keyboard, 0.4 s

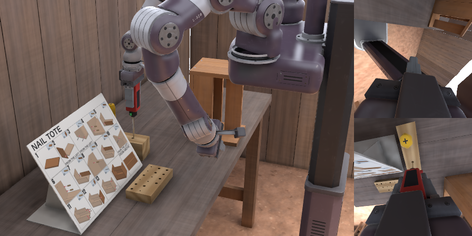R -158 682 1613, -2 100 1, 34 0 94, 46. L 120 656 1217, 33 64 69, 20 -76 62, 0. Base. Camera 1663, 0 42 91, 100 0 0

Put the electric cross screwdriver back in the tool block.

R> r6 x10
